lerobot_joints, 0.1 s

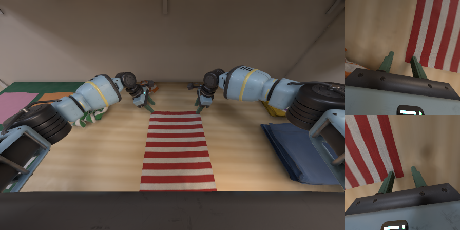R joints 111 23 -102 64 97 -64 -51, 633 -143 811, 7 18 -98, 100 1 7, 46. L joints 97 24 -78 59 94 -68 -62, 641 117 812, 5 -44 -90, -100 1 -6, 46. Torso joints 406. Base. Head 0 52. Camera 190 0 1305, 62 0 -78, 0 -100 0
{"right_j1.pos": 110.7, "right_j2.pos": 23.1, "right_j3.pos": -102.5, "right_j4.pos": 64.4, "right_j5.pos": 97.2, "right_j6.pos": -64.5, "right_j7.pos": -51.2, "right_grip.pos": 42, "left_j1.pos": 97.3, "left_j2.pos": 23.7, "left_j3.pos": -78.2, "left_j4.pos": 59.3, "left_j5.pos": 94.2, "left_j6.pos": -67.6, "left_j7.pos": -61.9, "left_grip.pos": 42, "t1.pos": 405.9, "forward.pos": 0.0, "left.pos": 0.0, "turn_left.pos": 0.0, "pan.pos": 0.0, "tilt.pos": 51.5}

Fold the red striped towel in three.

{"right_j1.pos": 111.9, "right_j2.pos": 23.2, "right_j3.pos": -101.9, "right_j4.pos": 64.7, "right_j5.pos": 97.6, "right_j6.pos": -65.8, "right_j7.pos": -51.1, "right_grip.pos": 42, "left_j1.pos": 98.7, "left_j2.pos": 24.1, "left_j3.pos": -78.7, "left_j4.pos": 60.0, "left_j5.pos": 95.0, "left_j6.pos": -68.4, "left_j7.pos": -61.2, "left_grip.pos": 42, "t1.pos": 405.9, "forward.pos": 0.0, "left.pos": 0.0, "turn_left.pos": 0.0, "pan.pos": 0.0, "tilt.pos": 51.5}
